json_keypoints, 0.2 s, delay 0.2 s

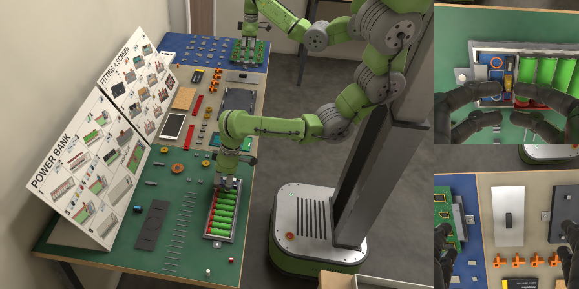R 447 -334 138, 0 0 -100, 0 100 0, 126, tips 18 -74 147, 18 74 147, -18 74 147, -18 -74 147. L 449 337 24, 11 6 -99, -2 100 6, 11, tips 18 14 131, 18 -13 131, -18 -12 130, -18 12 130. Base. Camera 351 1054 899, 12 -71 -69, -98 -17 1
{"right": {"points": [446.8, -334.4, 258.1, 446.6, -407.5, 138.1, 446.6, -261.4, 138.1], "thumb": [18.4, -73.8, 146.7], "index": [18.4, 73.7, 146.7], "middle": [-18.4, 73.7, 146.7], "ring": [-18.4, -73.7, 146.7]}, "left": {"points": [435.7, 330.3, 143.2, 448.6, 353.1, 25.1, 449.1, 321.7, 23.3], "thumb": [18.4, 14.2, 131.1], "index": [18.4, -13.2, 131.0], "middle": [-18.4, -11.7, 129.6], "ring": [-18.4, 11.7, 129.7]}, "base": [0.0, 0.0, 0.000]}

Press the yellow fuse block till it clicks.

{"right": {"points": [446.7, -334.4, 258.1, 446.4, -407.6, 138.2, 446.5, -261.5, 138.0]}, "left": {"points": [438.7, 334.6, 146.2, 449.1, 354.3, 27.2, 449.3, 321.7, 26.2], "thumb": [18.4, 15.2, 131.0], "index": [18.4, -14.8, 131.0], "middle": [-18.4, -13.5, 129.8], "ring": [-18.4, 13.4, 129.9]}, "base": [0.2, -0.2, 0.000]}
